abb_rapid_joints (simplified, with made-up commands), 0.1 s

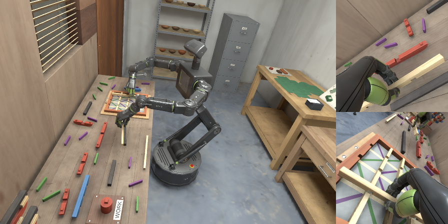R joints 72 54 -73 102 97 -57 -27, 483 -150 54, 3 6 -100, 35 93 7, 8, tips 15 34 124, 24 56 126, 6 57 125, -10 43 56, -22 42 51. L joints 92 46 -89 66 84 -57 11, 657 315 109, -1 -1 -100, -98 20 0, 8, tips 16 -35 124, 24 -58 126, 7 -58 125, -10 -43 56, -22 -42 51. Torso joints 374. Base. Camera 901 1420 984, -37 -75 -54, -92 35 14
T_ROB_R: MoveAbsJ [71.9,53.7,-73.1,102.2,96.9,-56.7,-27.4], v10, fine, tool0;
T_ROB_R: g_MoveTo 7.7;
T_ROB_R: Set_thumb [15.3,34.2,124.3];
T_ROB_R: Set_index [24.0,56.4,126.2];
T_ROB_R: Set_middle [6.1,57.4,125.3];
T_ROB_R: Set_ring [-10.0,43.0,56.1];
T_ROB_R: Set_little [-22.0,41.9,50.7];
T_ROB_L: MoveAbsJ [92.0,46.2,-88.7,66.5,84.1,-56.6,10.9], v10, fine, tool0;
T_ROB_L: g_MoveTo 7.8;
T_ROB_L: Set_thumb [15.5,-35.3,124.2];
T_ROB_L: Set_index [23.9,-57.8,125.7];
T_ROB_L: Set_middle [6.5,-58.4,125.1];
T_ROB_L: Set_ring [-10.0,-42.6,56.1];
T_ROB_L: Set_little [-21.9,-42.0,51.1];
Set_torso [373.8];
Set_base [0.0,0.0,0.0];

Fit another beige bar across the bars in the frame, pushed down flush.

T_ROB_R: MoveAbsJ [71.6,53.6,-73.3,102.3,96.3,-56.2,-26.6], v20, fine, tool0;
T_ROB_R: g_MoveTo 0.0;
T_ROB_R: Set_thumb [16.4,44.2,121.3];
T_ROB_R: Set_index [22.6,50.0,124.1];
T_ROB_R: Set_middle [5.8,52.8,123.3];
T_ROB_R: Set_ring [-10.2,42.9,56.0];
T_ROB_R: Set_little [-21.7,42.0,50.6];
T_ROB_L: g_MoveTo 0.0;
T_ROB_L: Set_thumb [17.1,-44.6,121.3];
T_ROB_L: Set_index [23.0,-52.9,124.0];
T_ROB_L: Set_middle [6.1,-54.3,123.3];
T_ROB_L: Set_ring [-10.1,-42.8,55.9];
T_ROB_L: Set_little [-21.6,-42.0,50.9];
Set_base [0.0,0.1,0.0];
